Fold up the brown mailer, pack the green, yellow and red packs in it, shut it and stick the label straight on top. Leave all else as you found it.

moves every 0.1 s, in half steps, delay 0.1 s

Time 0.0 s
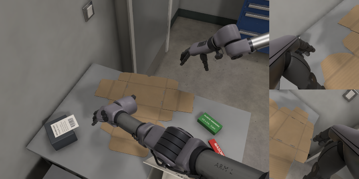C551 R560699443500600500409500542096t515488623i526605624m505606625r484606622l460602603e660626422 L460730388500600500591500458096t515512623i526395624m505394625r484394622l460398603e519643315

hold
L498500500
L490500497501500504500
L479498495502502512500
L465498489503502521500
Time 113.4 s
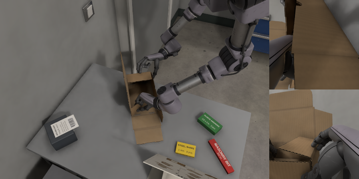C551 R504736466463559428412452506067t515504625i524585626m505587625r489540564l473538558e577651518 L492747417434574486533512406000t511461624i521447626m505451624r488456555l472459551e586656411

Rr500500499
hold
R502506502t500501500i500497500m500498500
R500506502501496496500t500500501i500501500m500501500r500500501
R496506501i500501500m500501500
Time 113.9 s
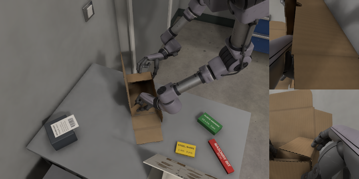C551 R504736466463559428412452506067t515504625i524585626m505587625r489540563l473538557e577651518 L492747417434574486533512406000t511461624i521447626m505451624r488456555l472459551e586656411

R494506501501496496500i500499500m500500501
R492506501503496496500t500501500i500499500m500500501
R490506500503494494500t500499499m500498500r500500502l500500502
Rt500503500i500497500m500496500r500499500l500500501
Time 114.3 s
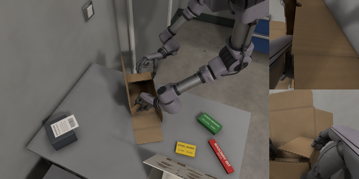C551 R503736466466559427411454503069t516502626i524586626m505587625r489540564l473538557e576651519 L492747417434574487533512406000t511461624i521447626m505451624r488456555l472459551e586656410

Rr500500498l500500499
Rt499506501i500496500m500496501
Rt499505500r500500497l500500498
Rt499502500i500498500m500498501r500500497l500500498
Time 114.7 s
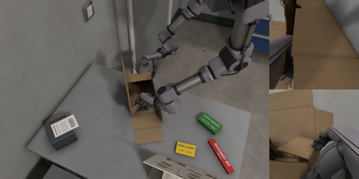C551 R502736466467560427411454502068t516502625i524585625m505585624r489540563l473538556e576651519 L492747417434574486533512406000t511461624i521447626m505451624r488456555l472459551e586656410

Rt500500499i500499500
Rr500501499l500501499
R500506498504498503500t500499500r500501501
R503502496506498513500i500498500r500500502l500500501
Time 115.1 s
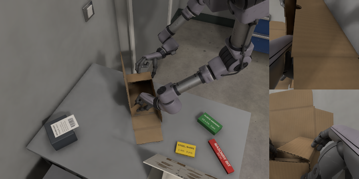C551 R502736466467560427411454502068t515502624i524585625m505585625r489541560l473538555e576651519 L492747417434574486533512406000t511461624i521447626m505451624r488456555l472459551e586656410

R503500492507492517500t499501500m500498501r500500502l500499502
R503498490508484515500t499501500r500499502
R502498486509476509500r500500502l500500502
R501500480512472502500
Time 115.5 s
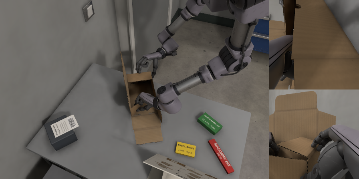C551 R502735466465560428417445494070t517499624i524585625m505584624r489540563l473538557e575652519 L492747417434574487533512406000t511462624i521447626m505451624r488457555l472459551e586656410

R498502475515470494500t498503500
R495506469518470489500r500500501l500500501
R490510470521472485500i501507500m500514503
R496516473521476483500t500504500i501506500m500515505r500499502l500499502
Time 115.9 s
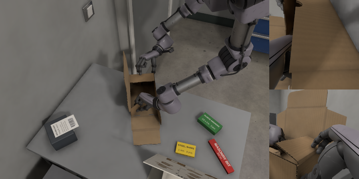C551 R502735465481569430417451474062t515501624i524584625m505572619r489541564l473538558e576651521 L491748417434574486533512406000t511462624i521447626m505451624r488456555l472459551e586656410

R499520469521480483500t500502500i501507500m500522506
R501524468521480483500i500504500m500526509
R503526466521480483500m500530510
R503530466523480483500m500534511
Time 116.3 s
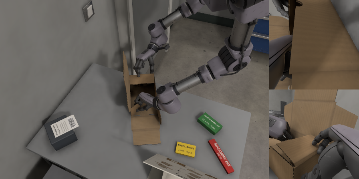C551 R501735464496579438417463458063t515503624i525592625m505570613r489540566l473537560e578651518 L491748417434574486533512406000t511462624i521447626m505451624r488456555l472459551e586656410

R505534464523480483500m500538512
R509534465523478483500m500540514
R513534468519482485500i500499500m500542517
Ri500498501m500544519
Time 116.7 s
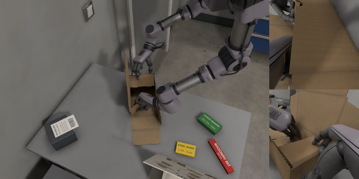C551 R500736463506587451421474445062t515503624i525594625m505566605r489540566l473537560e579652511 L491748417434574486533512406000t511462624i521447626m505451624r488456555l472459551e586656410

Ri500497500m500546519
Rm500547519
Ri500496500m500547518
Rt500501500m500544521
R514532472505488491500t500505500i499494501m500526522
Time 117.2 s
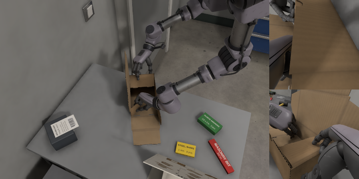C551 R500736463506588452421475444062t515503624i525594625m505566604r489540566l473537560e579652510 L491748417434574486533512406000t511462624i521447626m505451624r488456555l472459551e586656410

R512532474509480495500i499493501m500521522
R510532473510474498500m500520521
R514532478512470498500t500502500
R515534480514470498500t500504500i500496500m500523521
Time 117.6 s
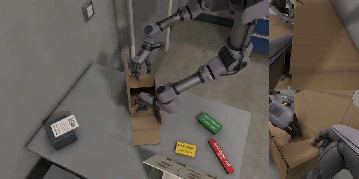C551 R499736463506589455426474438052t515507624i524589626m505560604r489540566l473537560e578653509 L491748417434574486533512406000t511462624i521447626m505451624r488456555l472459551e586656410

R517538482516470498500m500524521
R517538482516468498500
R518540487517468496500i500496500m500526522
R518542489516468498500t500504500i499493500m500524523
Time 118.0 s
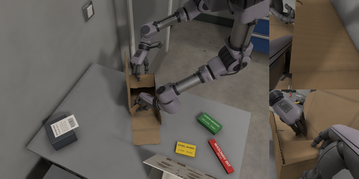C551 R497736462507593465440476424045t515511624i524586626m505555602r489540566l473537560e575654507 L491748417434574486533512406000t511462624i521447626m505451624r488456555l472459551e586656410

R518542491514468502500t500506500i499489500m500522523
R517544493512468504500t500503500i499489500m500522524
R519544495512468504500t500502500i500501500
R518546499514468504500t499501500
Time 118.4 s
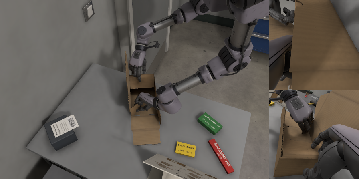C551 R496736462506596474458478412034t516515624i523580626m505549600r489540566l473537560e571656504 L491748416434574486533512406000t511462624i521447626m505451624r488456555l472459551e586656410

R518546501514466504500t499502500
R518544501510474502500t500503500
R518542503i500497500m500524528
R518542503t501505499i500495499m500523528r500501499l500501499
